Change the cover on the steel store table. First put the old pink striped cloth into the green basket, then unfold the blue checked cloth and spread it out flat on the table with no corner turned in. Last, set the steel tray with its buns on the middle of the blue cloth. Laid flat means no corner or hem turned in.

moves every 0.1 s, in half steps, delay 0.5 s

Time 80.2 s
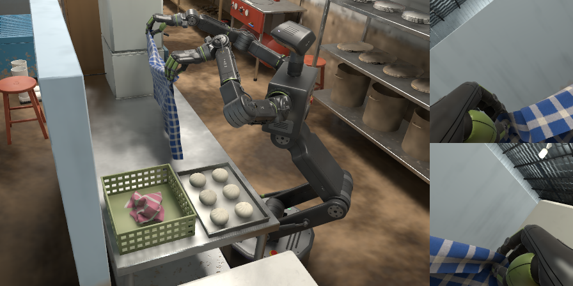C533 R430643716433574497426433496000t518542622i522556625m503546625r487547622l472549609e549654731 L469644585453588490585548520000t517456622i521442625m504448626r488452622l472449609e533648529

R472510486500506518500 L479510482497500514500
R489506494500504510500 L492504490
R500502500
L504496503500500502500
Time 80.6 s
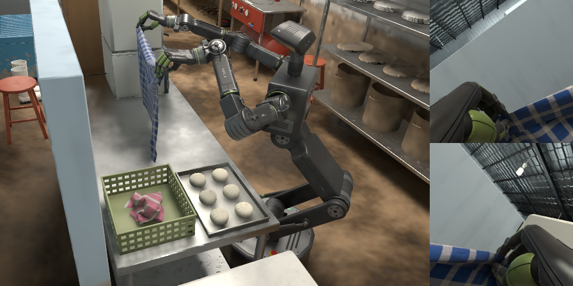C533 R419638713418557503443418502000t518542622i522556625m503546625r487547622l472549609e544656722 L460640575439579490578562514000t517456622i521442625m504448626r488452622l472449609e535658524

hold
hold
hold
hold
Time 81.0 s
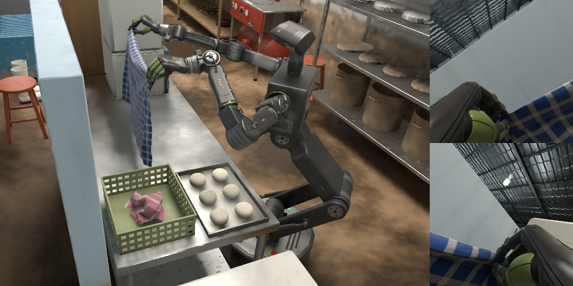C533 R411641709411545507455411503000t518542622i522556625m503546625r487547622l472549609e538661707 L454642569432573488571569513000t517456622i521442625m504448626r488452622l472449609e537664522

R508494502
hold
hold
R505498503
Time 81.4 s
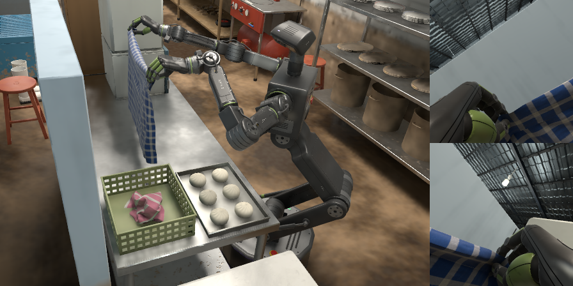C533 R411641709411545507455411504000t518542622i522556625m503546625r487547622l472549609e538661707 L454642570432572488571569513000t517456622i521442625m504448626r488452622l472449609e537665522

hold
hold
hold
hold
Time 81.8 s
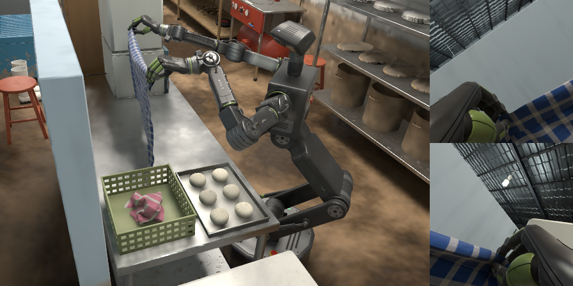C533 R411640709411545507455411503000t518542622i522556625m503546625r487547622l472549609e538661708 L454642570432572488571569513000t517456622i521442625m504448626r488452622l472449609e537665522

hold
R506498501
hold
hold
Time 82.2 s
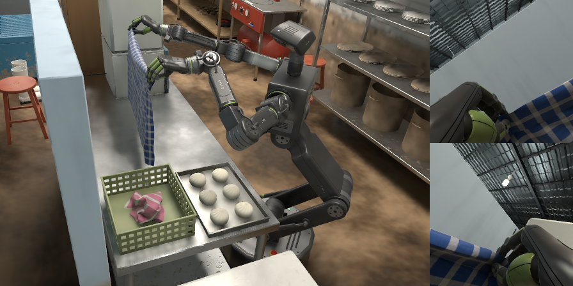C533 R411641709411545507455411503000t518542622i522556625m503546625r487547622l472549609e538661708 L454642570432572488571569513000t517456622i521442625m504448626r488452622l472449609e537665522

hold
hold
hold
hold
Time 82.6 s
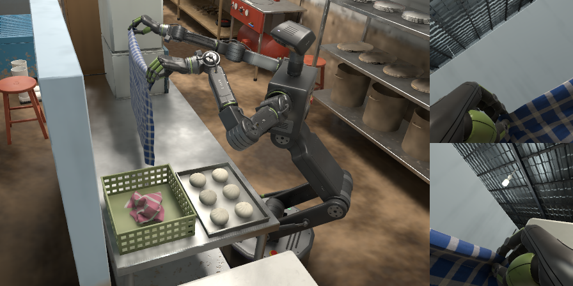C533 R411640709411545507455411504000t518542622i522556625m503546625r487547622l472549609e538661708 L454642570432572488571569513000t517456622i521442625m504448626r488452622l472449609e537665522

hold
hold
hold
hold
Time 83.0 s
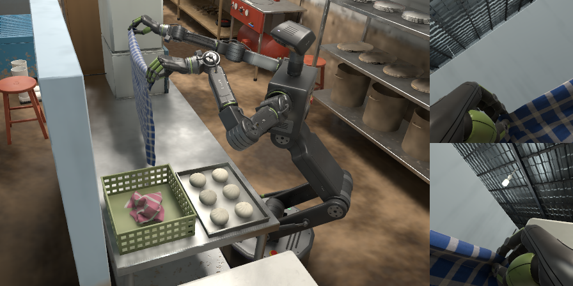C533 R411641709411545507455411504000t518542622i522556625m503546625r487547622l472549609e538661708 L454642570432572488571569513000t517456622i521442625m504448626r488452622l472449609e537665522

hold
hold
hold
hold
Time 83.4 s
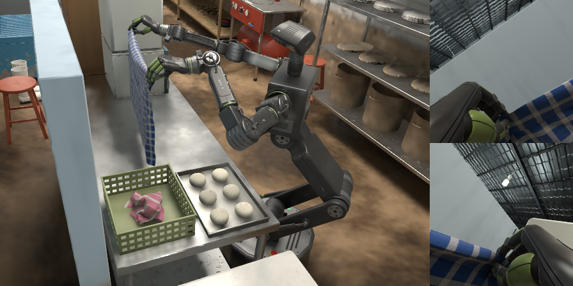C533 R411641709411545507455411504000t518542622i522556625m503546625r487547622l472549609e538661708 L454642570432572488571569513000t517456622i521442625m504448626r488452622l472449609e537665522

hold
hold
hold
hold
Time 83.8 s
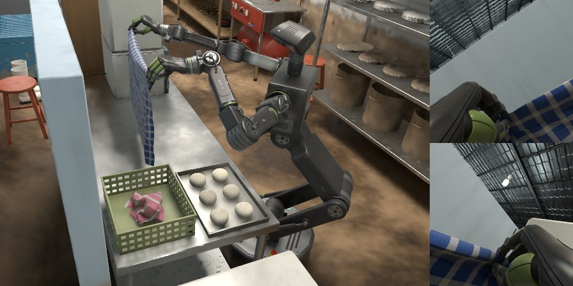C533 R411641709411545507455411504000t518542622i522556625m503546625r487547622l472549609e538661708 L454642570432572488571569513000t517456622i521442625m504448626r488452622l472449609e537665522

hold
hold
hold
hold
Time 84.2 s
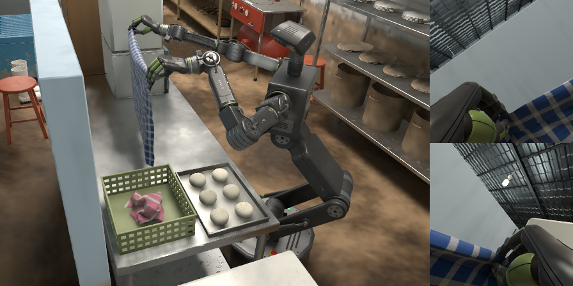C533 R411641709411545507455411504000t518542622i522556625m503546625r487547622l472549609e538661708 L454642570432572488571569513000t517456622i521442625m504448626r488452622l472449609e537665522

hold
hold
hold
hold
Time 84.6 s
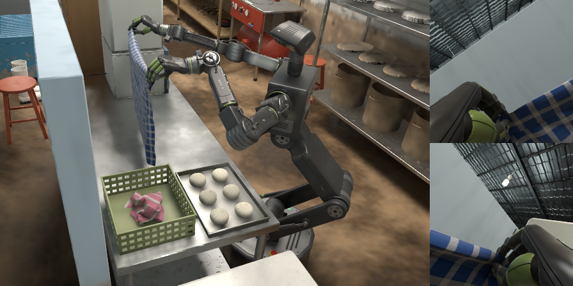C533 R411641709411545507455411504000t518542622i522556625m503546625r487547622l472549609e538661708 L454642570432572488571569513000t517456622i521442625m504448626r488452622l472449609e537665522

hold
hold
hold
hold
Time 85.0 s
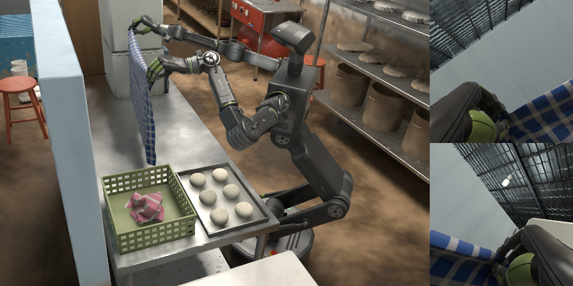C533 R411641709411545507455411504000t518542622i522556625m503546625r487547622l472549609e538661708 L454642570432572488571569513000t517456622i521442625m504448626r488452622l472449609e537665522

hold
hold
hold
hold
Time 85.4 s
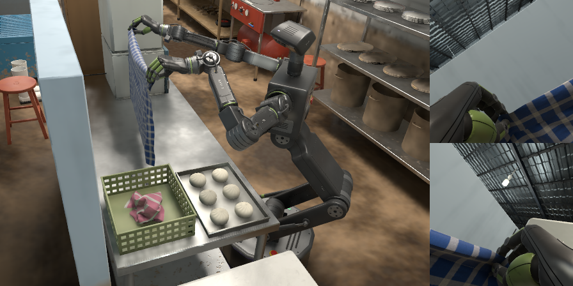C533 R411641709411545507455411504000t518542622i522556625m503546625r487547622l472549609e538661708 L454642570432572488571569513000t517456622i521442625m504448626r488452622l472449609e537665522

hold
hold
hold
hold
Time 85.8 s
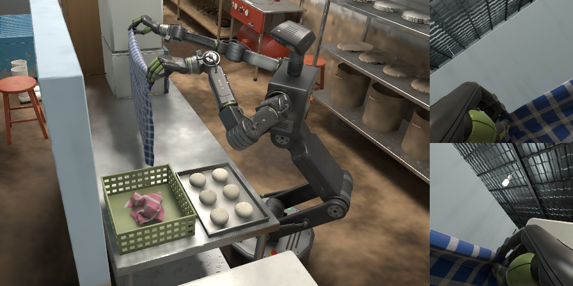C533 R411641709411545507455411504000t518542622i522556625m503546625r487547622l472549609e538661708 L454642570432572488571569513000t517456622i521442625m504448626r488452622l472449609e537665522

hold
hold
hold
hold
hold
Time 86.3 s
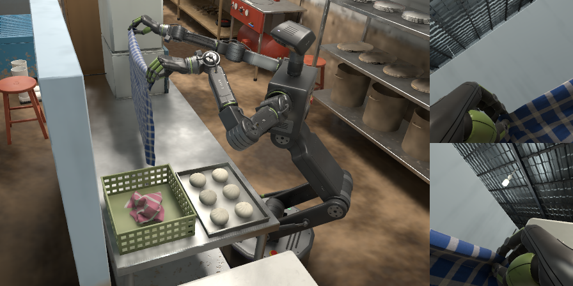C533 R411641709411545507455411504000t518542622i522556625m503546625r487547622l472549609e538661708 L454642570432572488571569513000t517456622i521442625m504448626r488452622l472449609e537665522

hold
R508510502500500498500 L508508502501500496500
R512522502499500496500e505516534 L514522503502500490500
R517542505499500494500e512528553 L521540508503500484500
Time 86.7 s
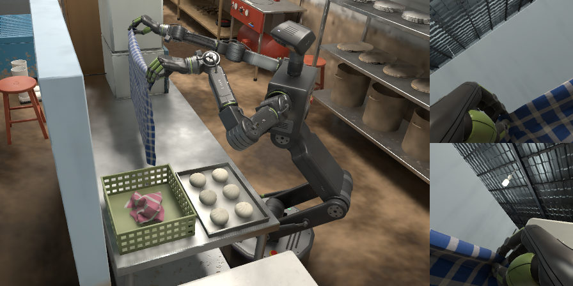C533 R411641709411545507455411504000t518542622i522556625m503546625r487547622l472549609e538661708 L454642570432572488571569513000t517456622i521442625m504448626r488452622l472449609e537665522

R527556507500500490500e517538567 L530558512505500476500
R542566516499498484500 L541568518506498471500
R553570523498494477500 L552570525506498469500
R560572526499492473500 L560570528507498467500
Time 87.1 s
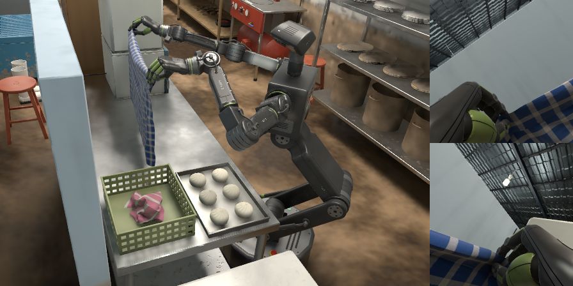C533 R412642709411546507454411504000t518542622i522556625m503546625r487547622l472549609e538662710 L455644569433574488573568513000t517456622i521442625m504448626r488452622l472449609e537665521

R564572527501490474500 L562570529507498465500
R564570529501490474500 L561570531507498465500
R562570529500492471500 L559570530509498465500
R560568528500492471500e545488550 L557568530509498467500
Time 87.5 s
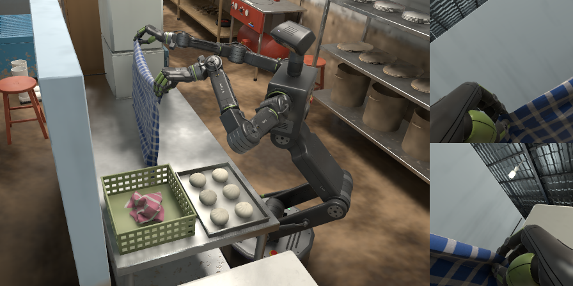C533 R420658712417556506444417503000t518542622i522556625m503546625r487547622l472549609e545670730 L464660573451587491585550516000t517456622i521442625m504448626r488452622l472449609e538667521

R562568529501492474500e544486545 L560570528507498467500
R561568531501492474500 L561572531507498465500
R561570531500492471500 L561572531507498465500
R560564528499492473500 L557570530507498465500
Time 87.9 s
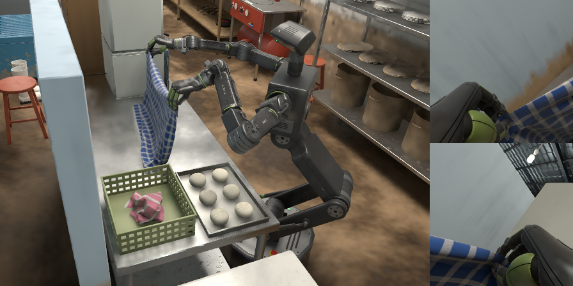C533 R431673718428569502431428500000t518542622i522556625m503546625r487547622l472549609e553672742 L476674579471596495594529520000t517456622i521442625m504449626r488452622l472449609e538668521

R558566526501492474500 L556570527509500465500
R554566525504492472500 L556568527509500465500
R552566525504492470500 L556568525509500465500
R550564524504492470500 L554566527509500465500
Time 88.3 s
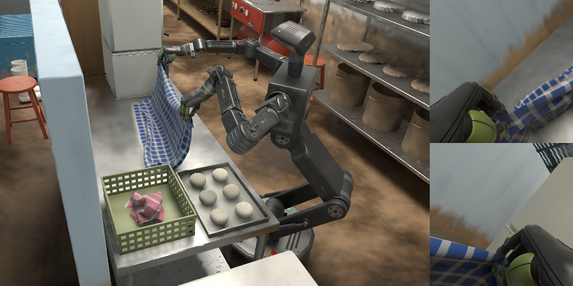C533 R445689724444583498418444496000t518542622i522556625m503546625r487547622l472549609e562670752 L490691585497600500597503522000t517456622i521442625m504449626r488452622l472449609e538668521

R550564524504492470500 L554568527509500465500
R552564527504492470500 L554568525509502463500
R552564525504492472500 L554566525509502465500
R548558524505492473500e504502503 L550562524508500469500
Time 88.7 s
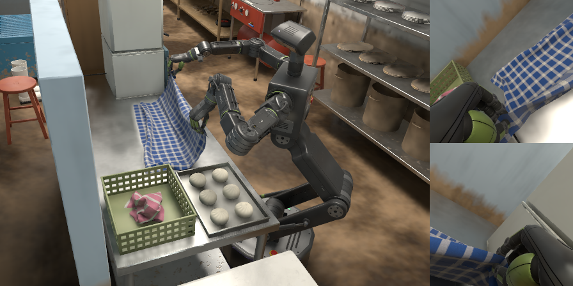C533 R457704729462592496408462490000t518542622i522556625m503546625r487547622l472549609e570671758 L504706591523597505595476523000t517456622i521442625m504449626r488452622l472449609e537669521

R543552521506494471500e496500497 L549556522507500475500e490498508
R539546518506494471500 L547552520507500477500
R538542516505494473500 L541546518506500481500
R528534514506496481500 L532536515503500484500
